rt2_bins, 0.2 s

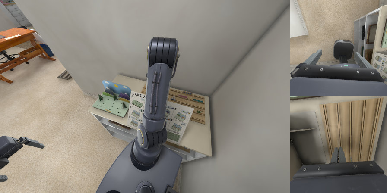R 212 -570 982, 0 0 -100, 21 -98 0, 2. L 420 150 1153, 0 0 -100, 0 -100 0, 110. Base. Head -58 52. Camera 12 -65 1589, 33 -52 -79, -85 -53 0

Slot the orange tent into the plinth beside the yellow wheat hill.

0 160 145 133 128 128 128 255 128 128 128 128 128 128 0 128 128 128 128 128
